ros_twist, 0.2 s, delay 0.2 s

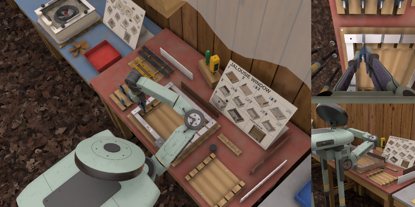R 473 349 121, 0 0 -100, 100 0 0, 11. Base. Camera 117 -482 1520, 25 47 -85, 77 -63 -12

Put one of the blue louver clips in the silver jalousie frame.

twist: {linear: {x: 0.000, y: 0.002, z: -0.007}, angular: {x: 0.00, y: 0.00, z: 0.00}}
gripper: {position: 0.000}
cmd_vel: {linear: {x: 0.000, y: 0.000}, angular: {z: 0.00}}
